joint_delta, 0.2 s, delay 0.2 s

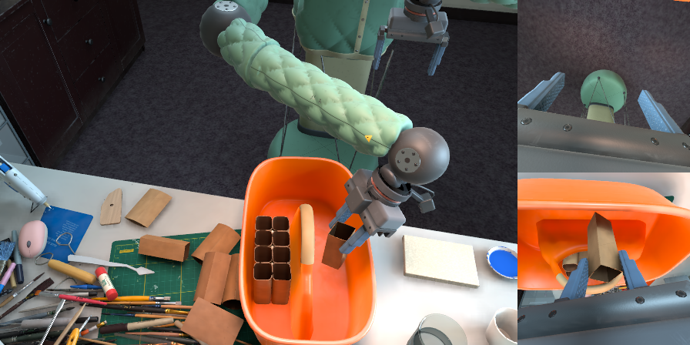R joints 94 6 -92 61 70 -103 117, 980 40 168, 19 -41 -89, 90 43 -1, 44. L joints 104 47 -83 126 107 -98 81, 579 134 286, 0 0 -100, 0 -100 0, 110. Torso joints 526. Camera 1423 -26 797, -66 -13 -74, -20 98 0

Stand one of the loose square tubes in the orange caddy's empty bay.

R471499479500490532516498 L501500501499502499500500 T498
